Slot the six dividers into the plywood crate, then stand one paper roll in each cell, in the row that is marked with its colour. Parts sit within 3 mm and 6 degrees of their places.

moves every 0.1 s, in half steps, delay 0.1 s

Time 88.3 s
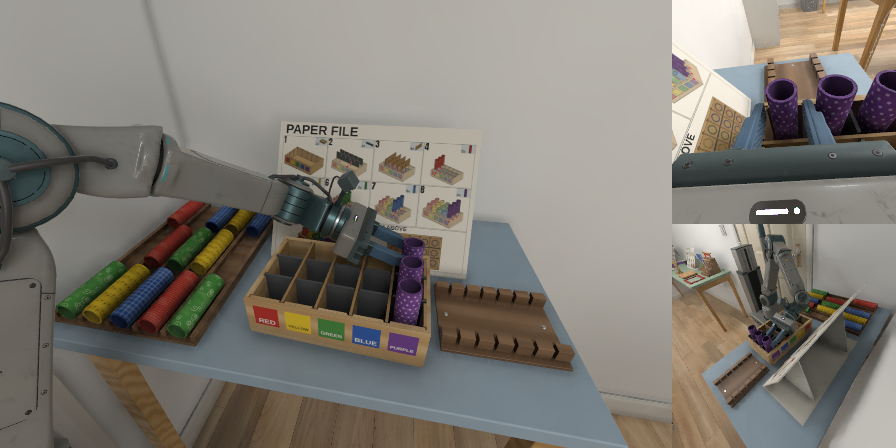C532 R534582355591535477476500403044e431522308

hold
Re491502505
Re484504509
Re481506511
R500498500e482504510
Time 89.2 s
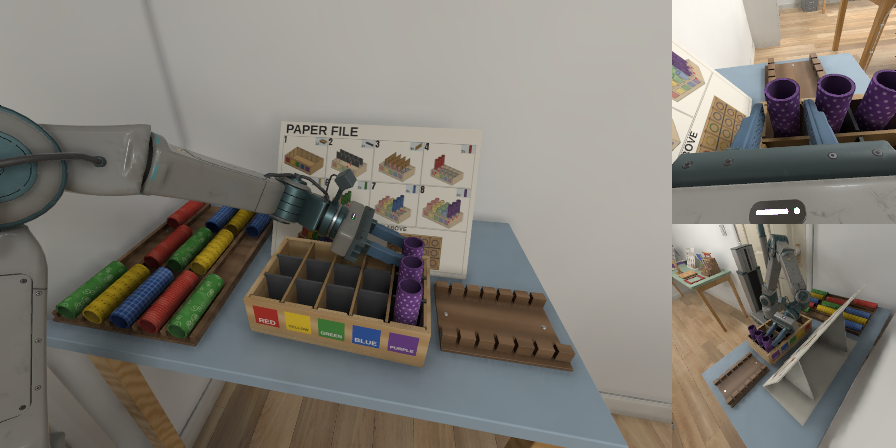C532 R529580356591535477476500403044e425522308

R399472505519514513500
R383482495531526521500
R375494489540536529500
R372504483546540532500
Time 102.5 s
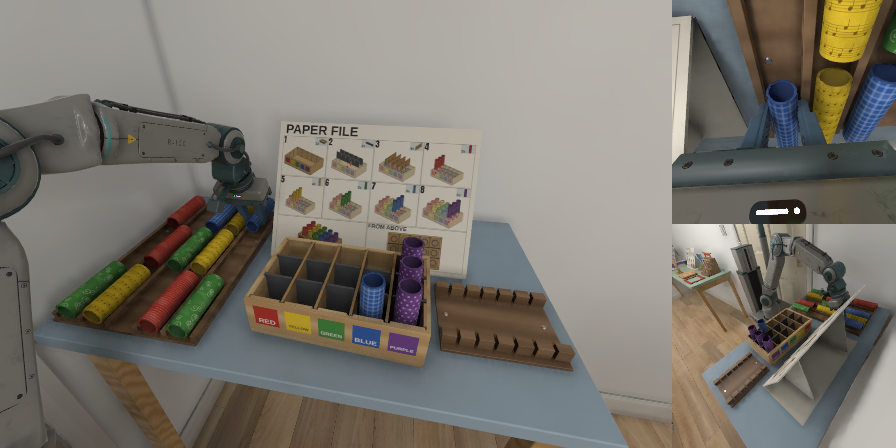C532 R450594410507594533401502516029e419522309

R513390484464470476504
R521386472451460468500
R528388462446458465500
R536392450445456463500
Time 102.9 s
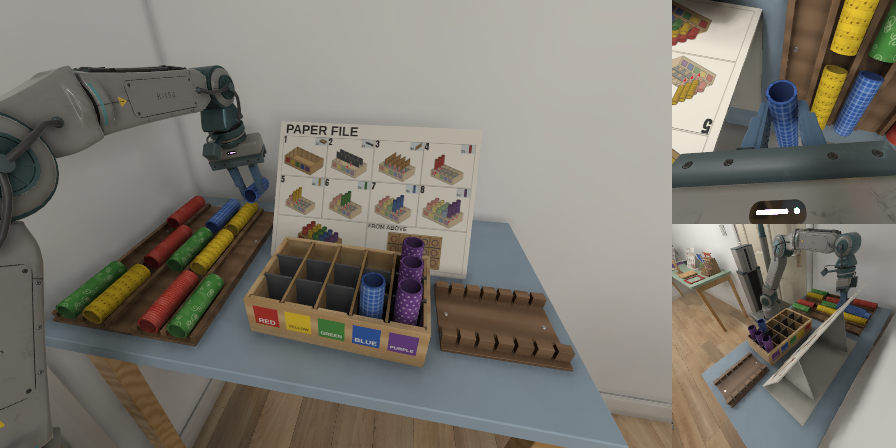C532 R454572405521597509403522489029e419526316

R549402440443456462500
R560416425443454462500
R571436413442456463500
R577456405442456463500
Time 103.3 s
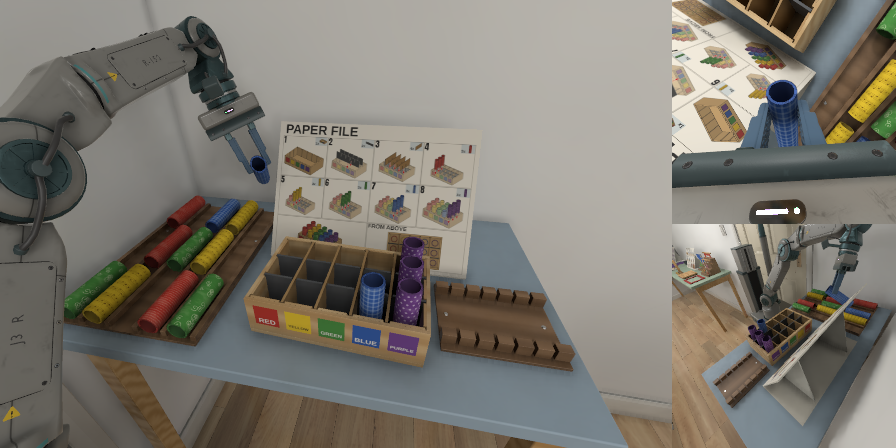C532 R465555390546587482420532450029e419528319

R583478403443454462500
R583492403445454463500
R585502406445454463500
R586508410445454463500
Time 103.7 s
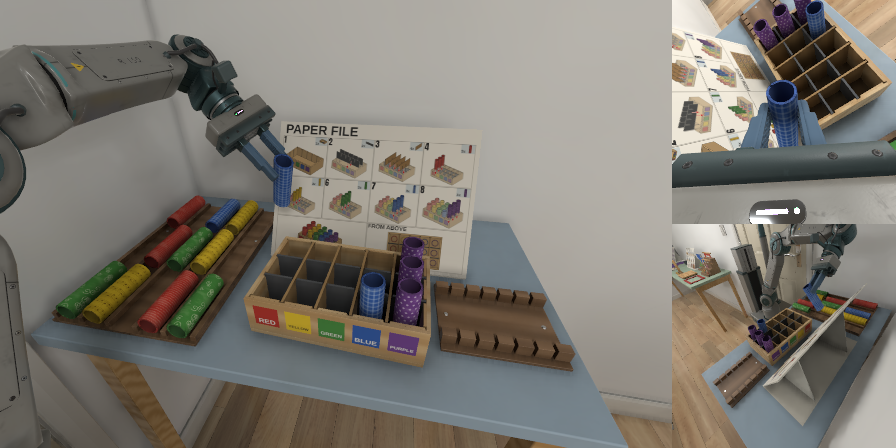C532 R483552369575559471452520415029e418520303

R591510412445454463500
R596516415453462469500
R604526419469474479500
R604532427484486490500
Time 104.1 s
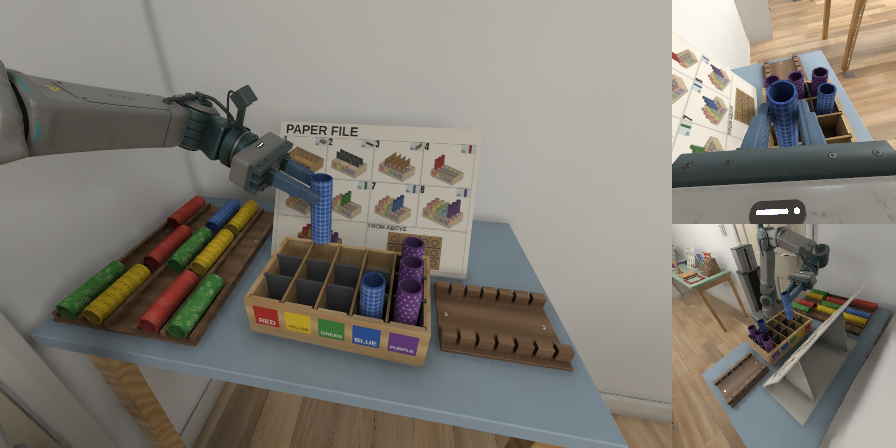C532 R500555354590537476473502404029e422514286

R594532443
R574528463
R551520480
R528512489
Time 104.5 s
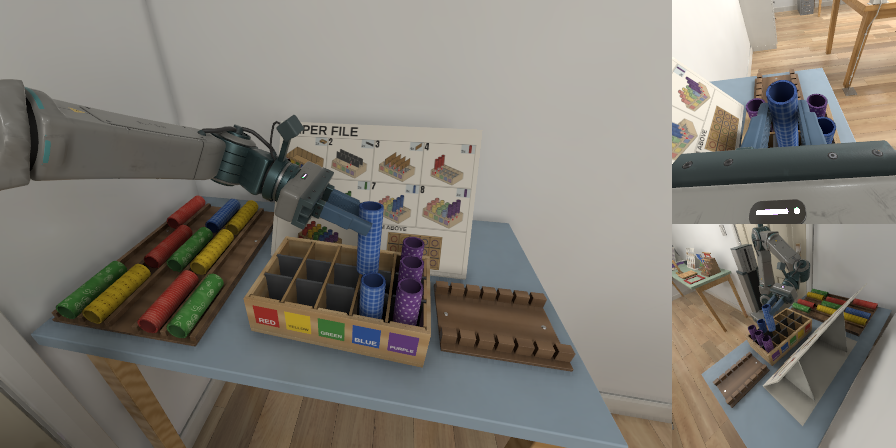C532 R516560345591536477476500403029e425514284

hold
hold
hold
R501506502
R501514502
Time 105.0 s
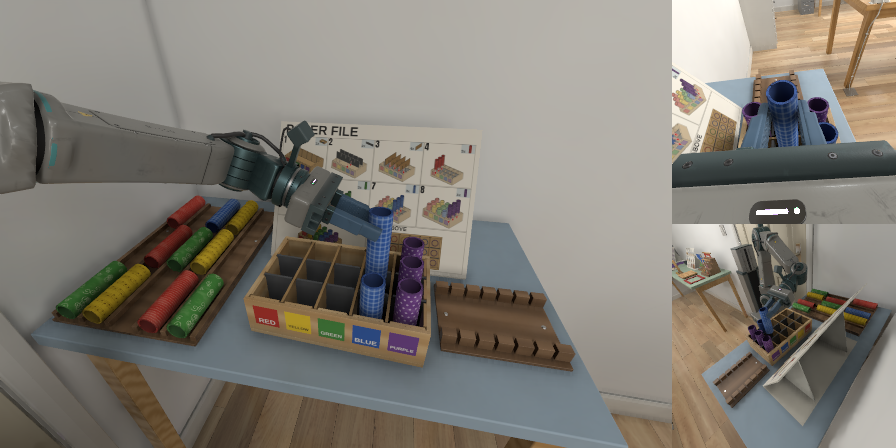C532 R517561345591536477476500403029e425514284

R500530500
R500542500
R500554500e489506528
R500560500
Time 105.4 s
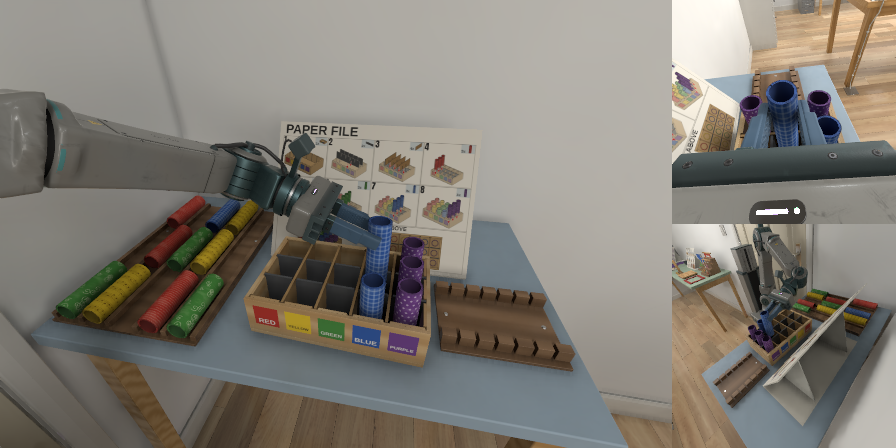C532 R517567345591535477476500403029e424515288

R498560501
R500554500500500500500
R500540500
R499528498
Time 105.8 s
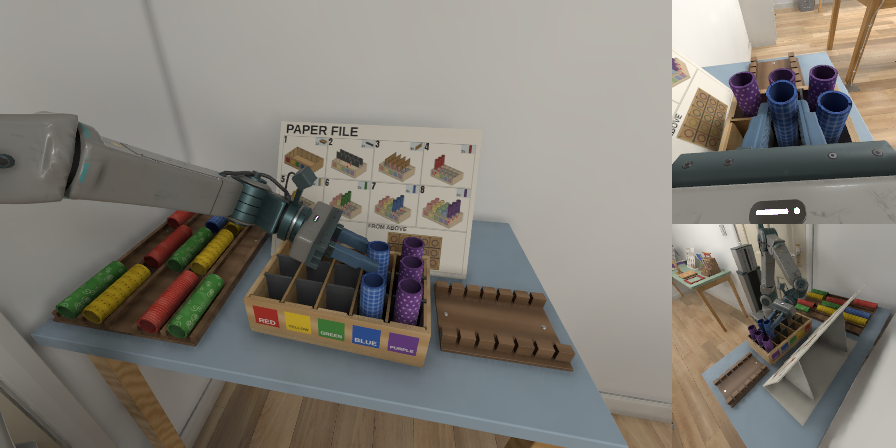C532 R517579345591535478476500403029e423516294

R500514500
R500508500
hold
R500502500
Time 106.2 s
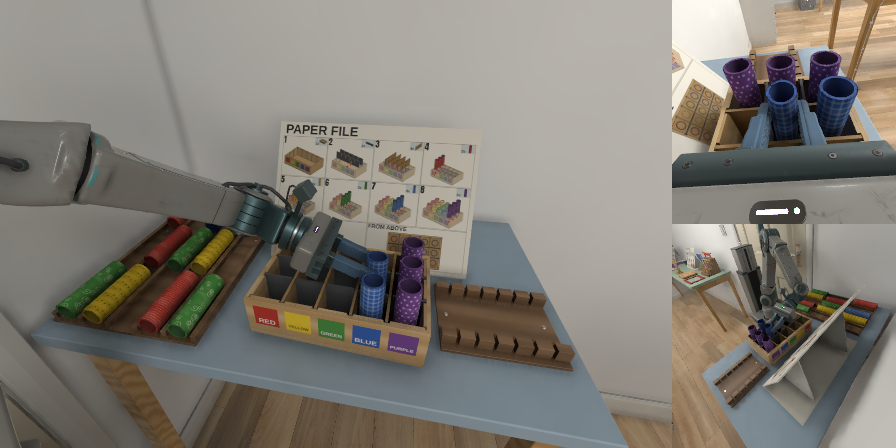C532 R517582345591535478476500403029e423517295

hold
hold
R500500500500500500515
hold
hold
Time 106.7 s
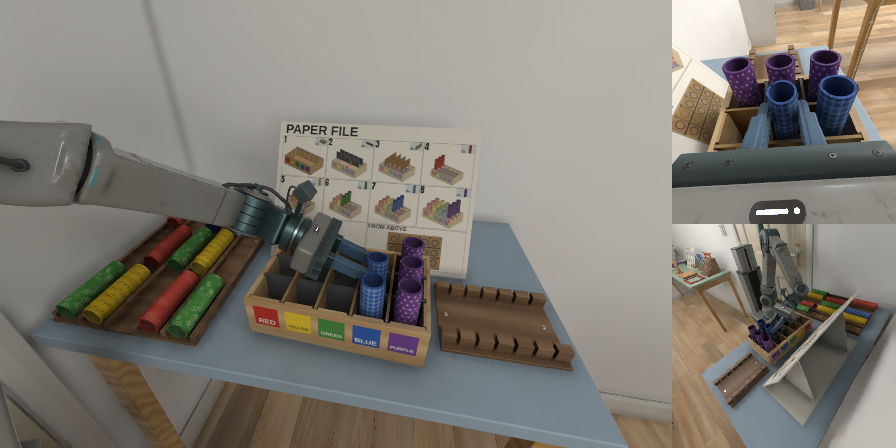C532 R517582345591535478476500403044e423517295

hold
R496496501
R484492503
R467484510
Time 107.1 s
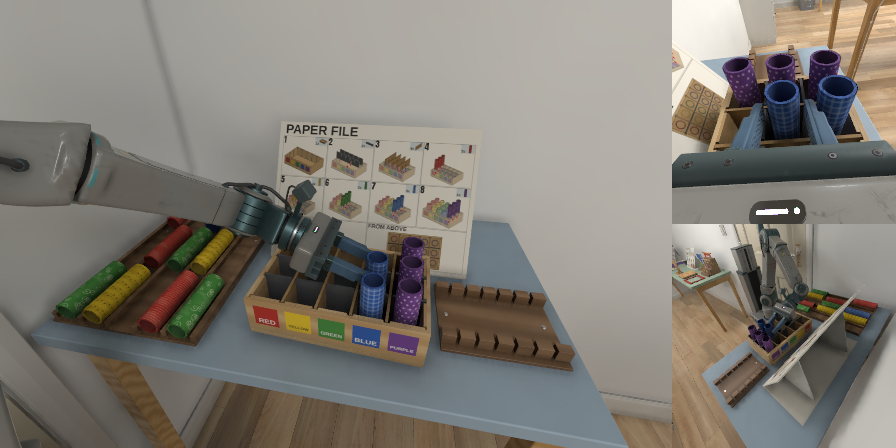C532 R516581345591535478476500403044e423516294

R443474517
R423472529505504503500
R403482546513512510500
R396496557526522518500
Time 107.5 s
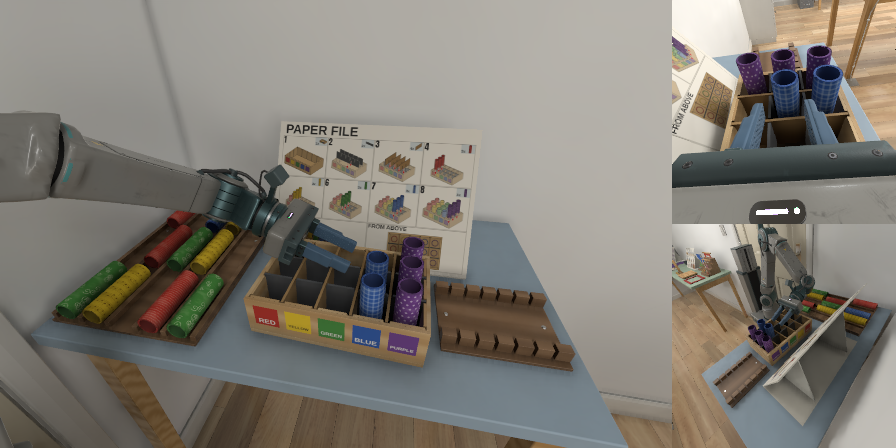C532 R499577353588540476471505404044e420516292

R398508559538532526500
R405514558549540532500
R407520561551544535500
R408522565551544535500
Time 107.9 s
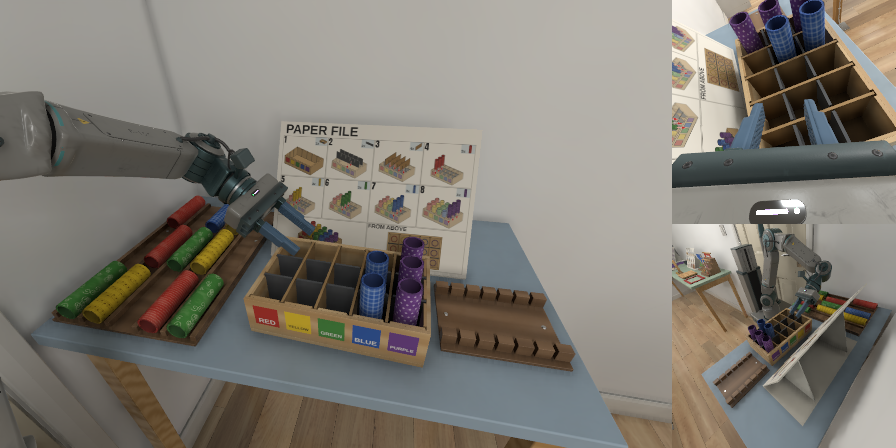C532 R482579363573563472448523418044e417518298

R410524567551544535500
R411524568553544534500
R409524570554542535500
R409522572554542535500
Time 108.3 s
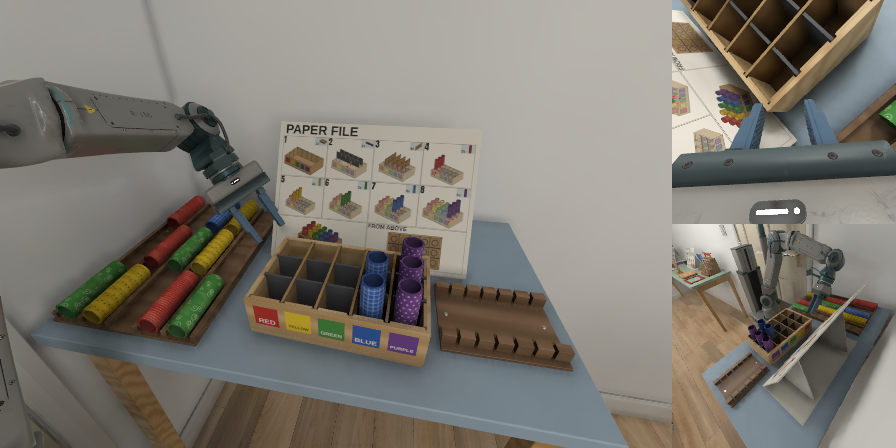C532 R464584377548586481421533448044e416520303

R411520571552544537500
R411520574551544535500e491502502
R412518575551544535500e490500495
R410516577554542535500e492496488
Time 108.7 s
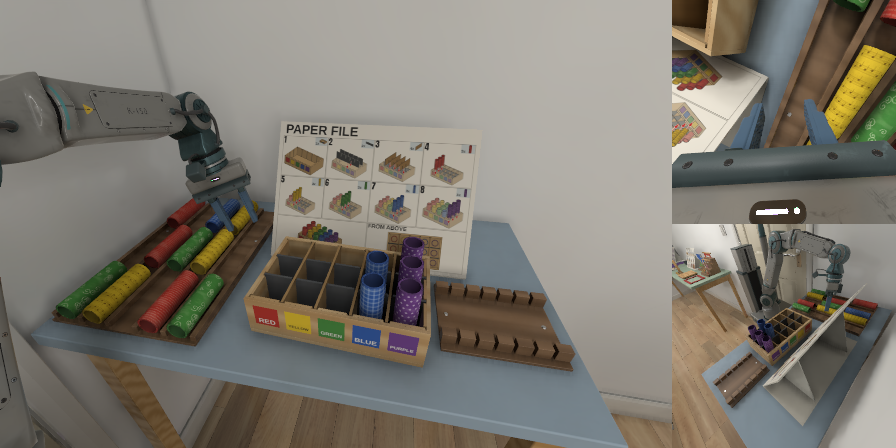C532 R443588393521597507403522489044e415520304

R413516577554542535500
R416514572547538531500
R425512567534528524500
R441508554523518515500
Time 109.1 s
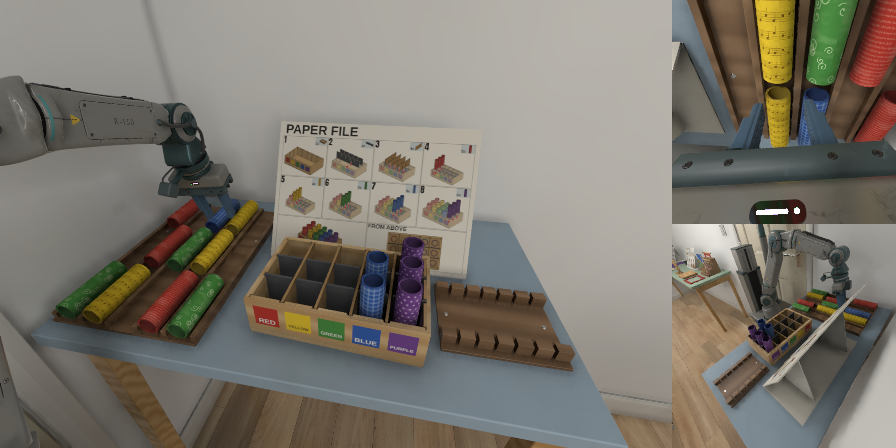C532 R429591406509595530401505514044e413520303

R459506538512510508500
R477504520
R491502508
hold
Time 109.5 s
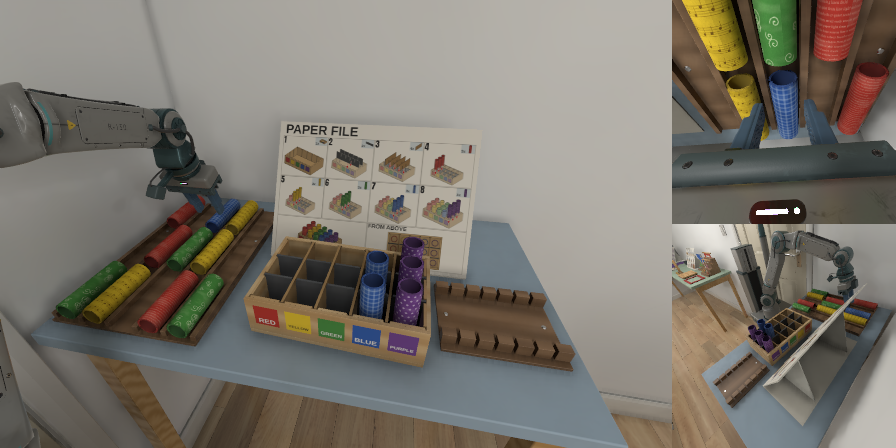C532 R423591411507594534402500518044e411521305

hold
hold
R501506502
R501512504
R502524509
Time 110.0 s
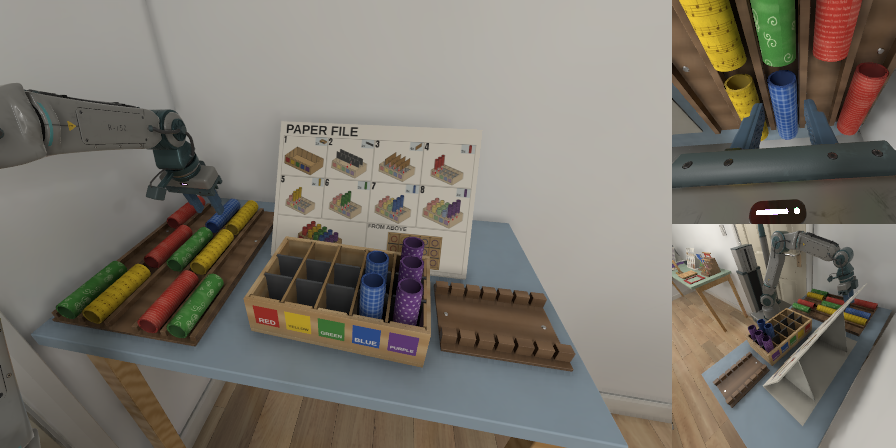C532 R423593412507594535402500518044e411522305

R503532513
R505538515
R502536514
R501528510
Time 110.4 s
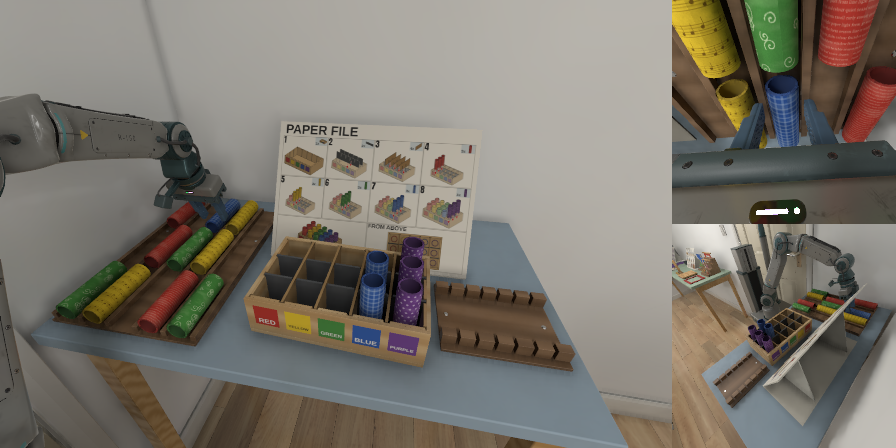C532 R424600414507594534402500518044e410524309

R501518507
hold
hold
hold
R500502500500500500480
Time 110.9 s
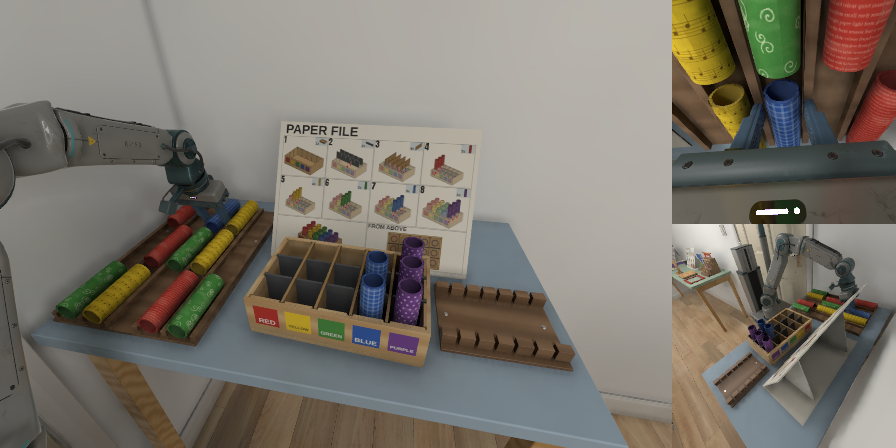C532 R424602415507594534402500518044e410524311

hold
hold
hold
R500494500
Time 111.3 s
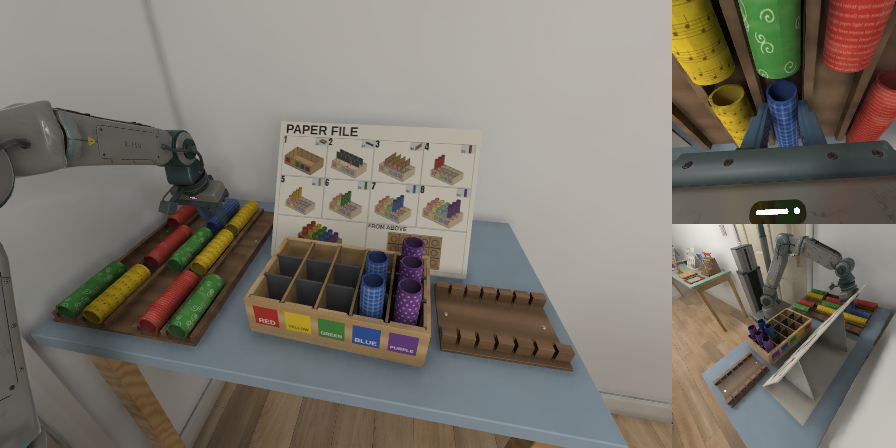C532 R424602415507594535402500518029e410524311

R500484500
R502460499499498498492
R505432496496496495500
R520408486487488490500
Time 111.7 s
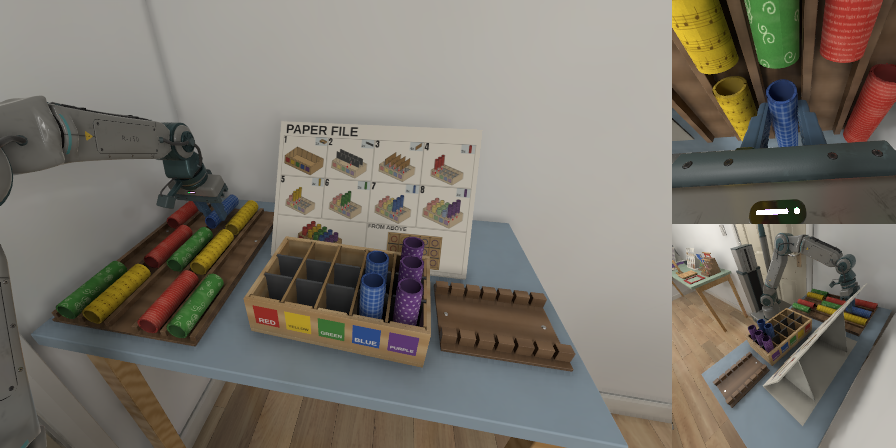C532 R424595415508594533401502517029e410523309

R538396473473478484504
R560398456461468476500
R578412444453462469500
R593428433450460466500
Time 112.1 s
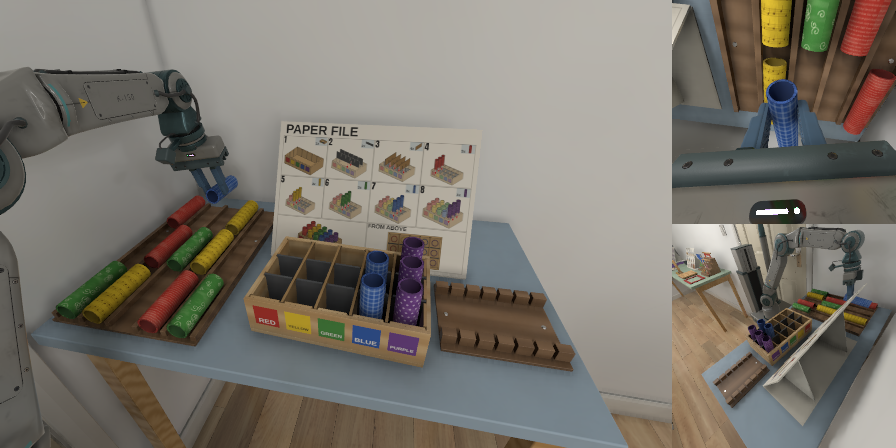C532 R437573405520598510403521490029e414525312

R603442430450460466500e508512522
R609454425450460466500
R611464423450460466500
R617472424449460465500
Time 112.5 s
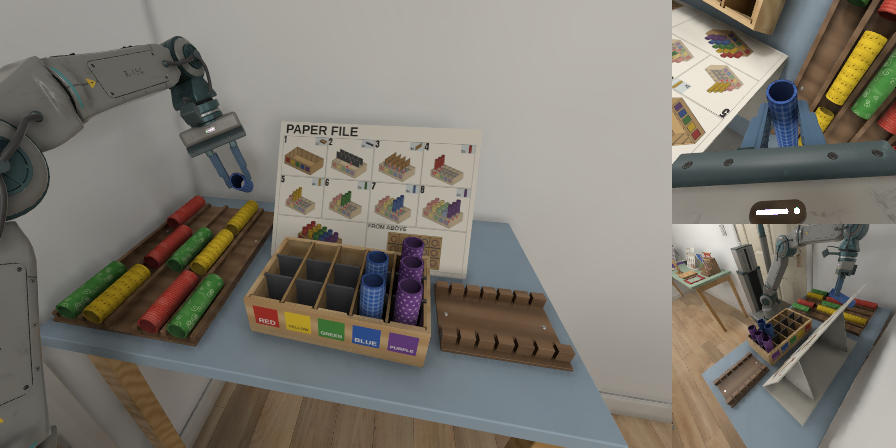C532 R455564392539592488414531460029e416525314

R617476424449460465500
R618480425449460465500
R619482427450460466500
R620484434450458466500
